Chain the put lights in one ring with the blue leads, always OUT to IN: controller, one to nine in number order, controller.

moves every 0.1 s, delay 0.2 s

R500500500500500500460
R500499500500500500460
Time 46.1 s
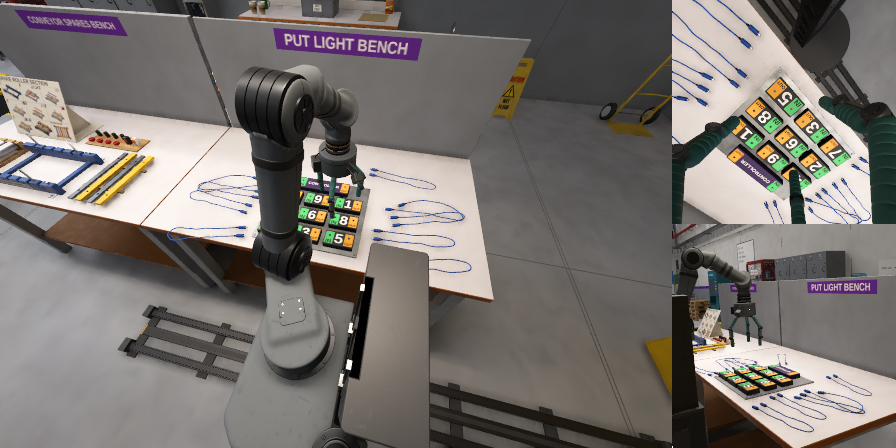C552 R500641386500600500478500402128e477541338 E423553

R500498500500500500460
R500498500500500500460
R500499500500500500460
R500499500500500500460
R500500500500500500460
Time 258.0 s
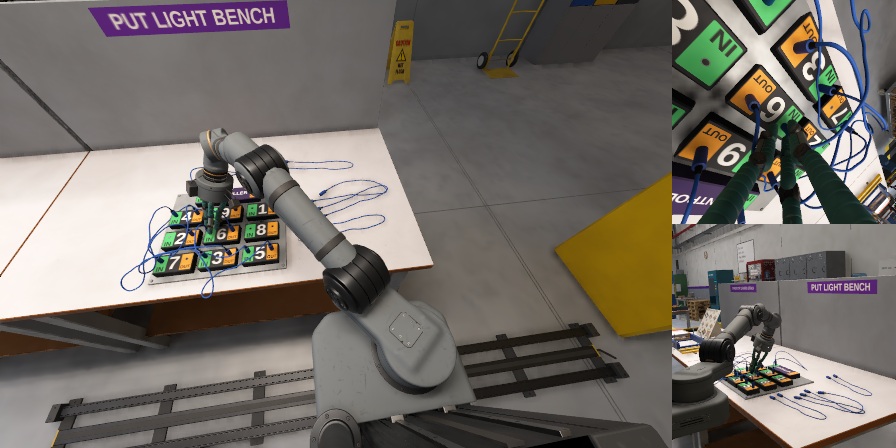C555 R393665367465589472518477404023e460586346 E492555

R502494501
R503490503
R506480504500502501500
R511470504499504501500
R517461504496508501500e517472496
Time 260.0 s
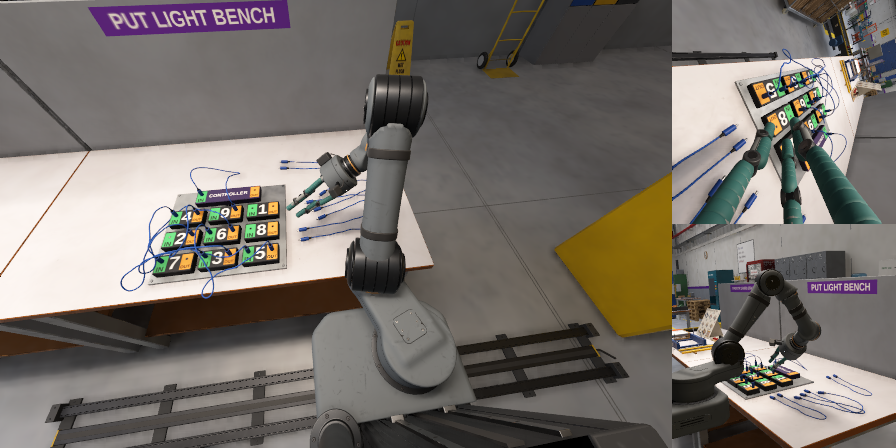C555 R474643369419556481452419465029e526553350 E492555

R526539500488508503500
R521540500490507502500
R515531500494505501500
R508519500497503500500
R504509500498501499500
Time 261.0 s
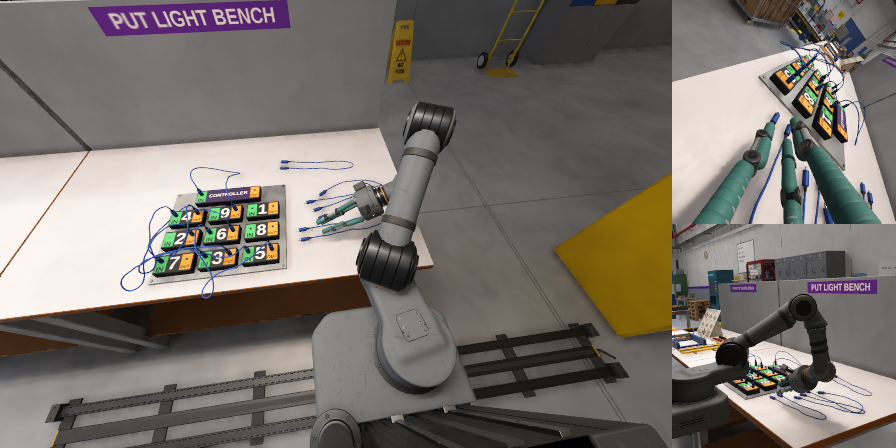C555 R488663368413546483455411492029e546572366 E492555

R500491500
R500479500
R500463500
R500452499
R500458499
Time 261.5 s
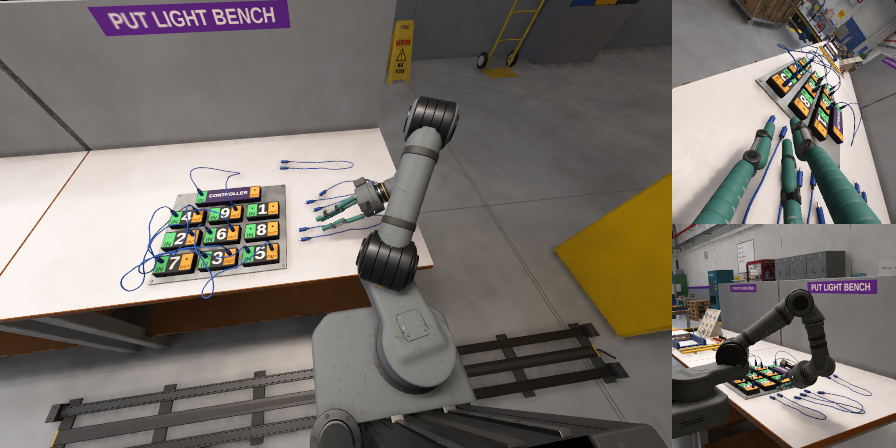C555 R488654369413547483454411492029e544565361 E492555

R500472499
R500487501
hold
R500500500
R500500499500500501500
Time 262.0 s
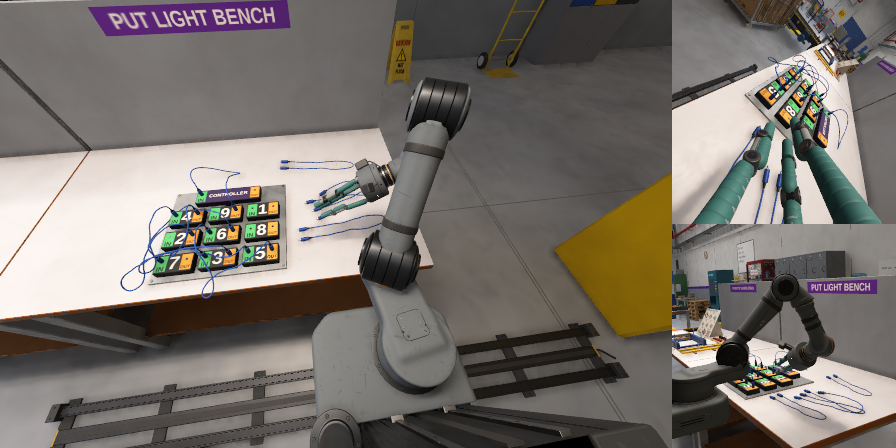C555 R488641369413547483454412492029e541556353 E492555

hold
hold
hold
R499500501
R498501502e494504499
R498502504e493506500
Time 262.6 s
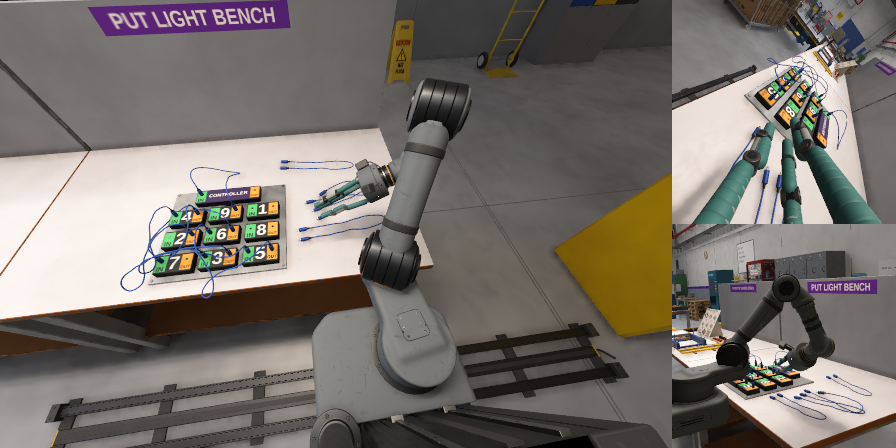C555 R488641368413546483455411492029e542556354 E492555

R497503504500500501500e494507500
R497503505e493509500
R497504504501500501500e492509498
R497505502e491511496
R499506500e491514494
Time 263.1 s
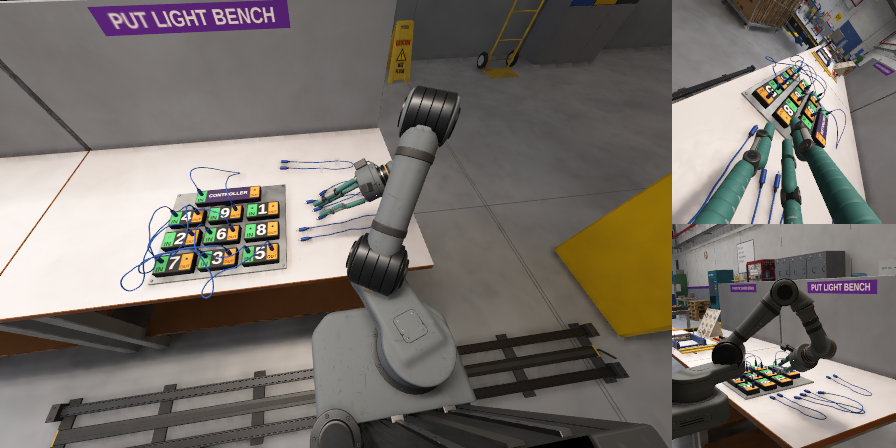C555 R487643371412545483456411491029e538560353 E492555

R500507498e492515493
R501507496500500500500e494513492
R502506495e495514491
R503505495500501500500e497510490
R503504495e498508491
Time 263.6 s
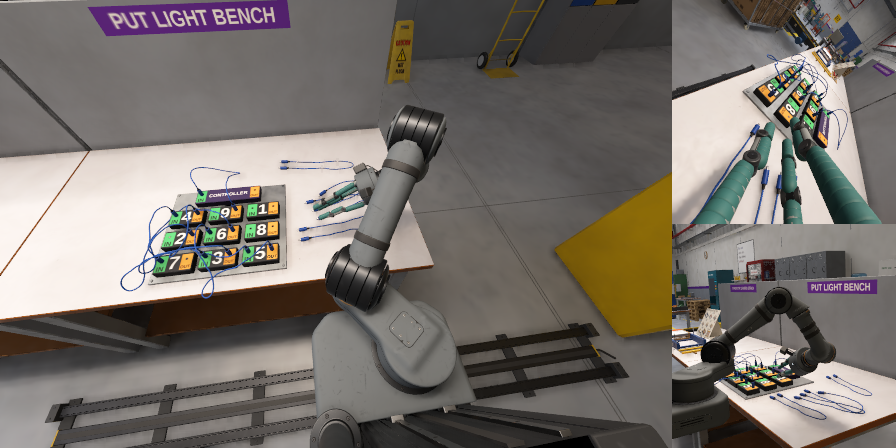C555 R487646369412544483457410491029e534568349 E492555

R503503496499500500500
R502502498e499504497
R501501500500500500500
hold
hold
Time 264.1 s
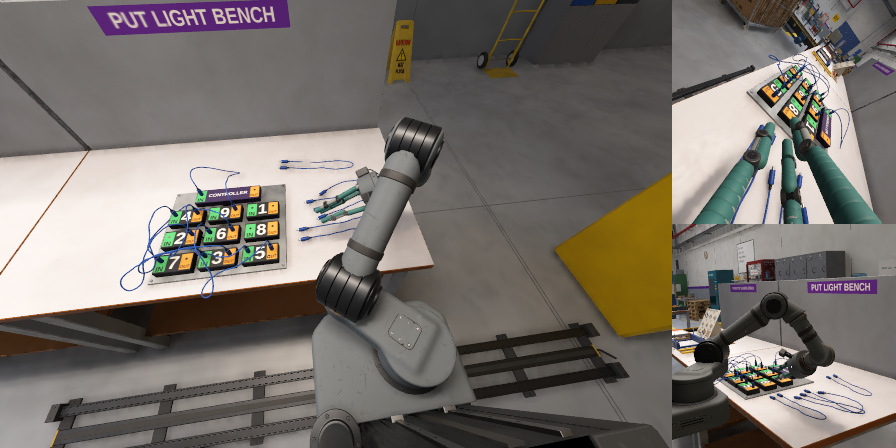C555 R488647368412544483457410492029e534570347 E492555

R500502500
R500508500
R500517500
R500530500
R500538501
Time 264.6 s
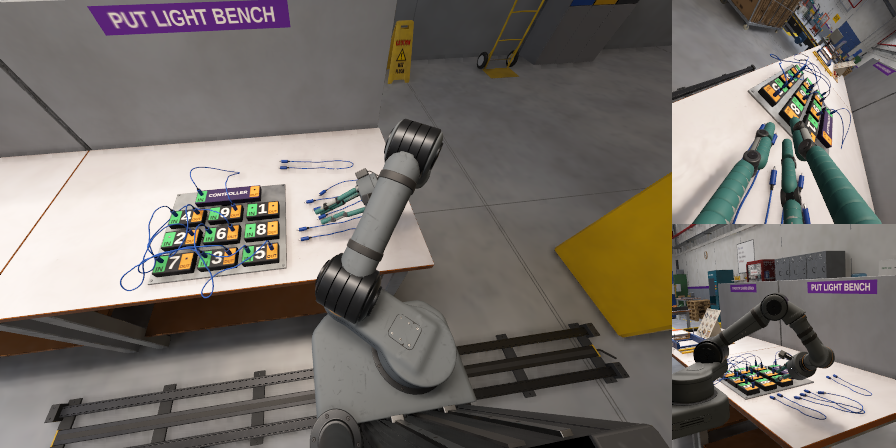C555 R488649368412544483457410492029e534571347 E492555

R500533500
R500523500
R500511500
R500503500
hold
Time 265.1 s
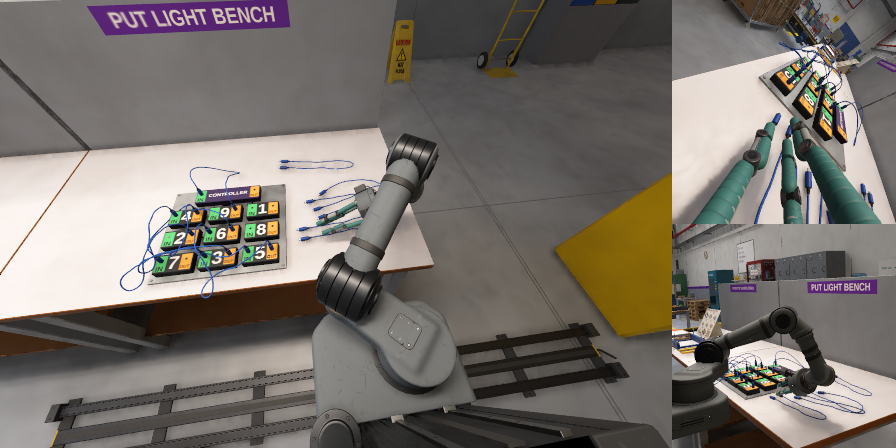C555 R488665368411543483457410492029e537583353 E492555

hold
hold
R492503498500499500500
R483508496500498500500
R474513493500497500500
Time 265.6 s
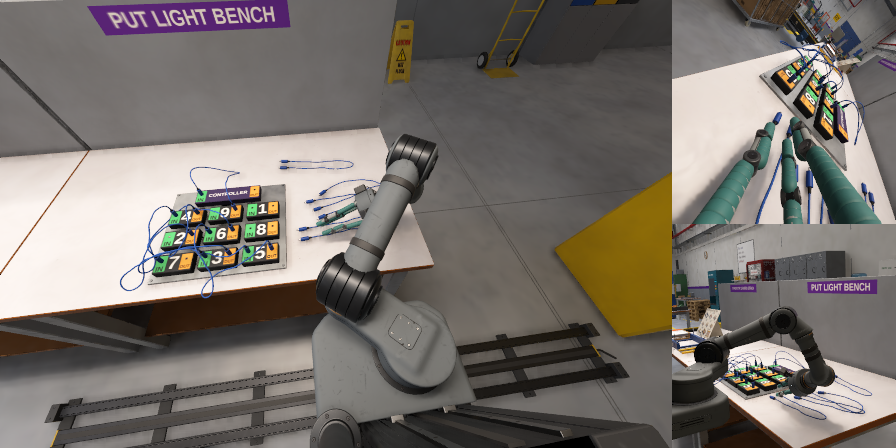C555 R487666367412544483457410492029e536583353 E492555

R471515492500497500500e479510501
R477515493
R486512496
R493508499
R497505500
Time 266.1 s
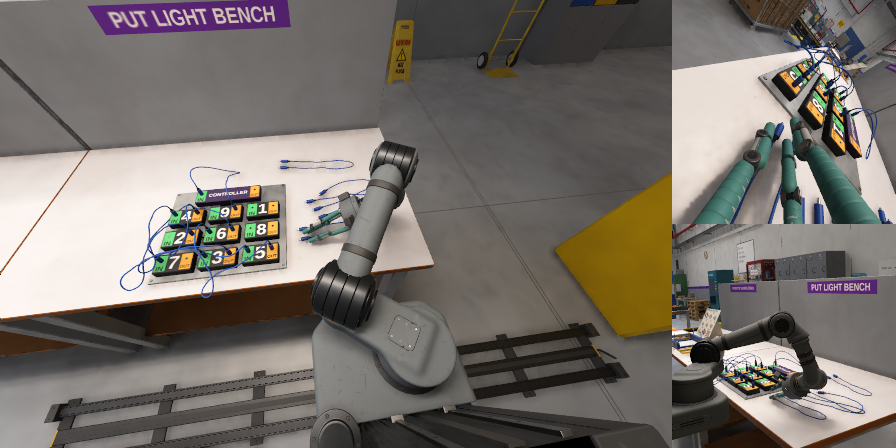C555 R475673364412543479458410490029e529588355 E492555

hold
R499502499500499499500
hold
hold
R500503499500499500478
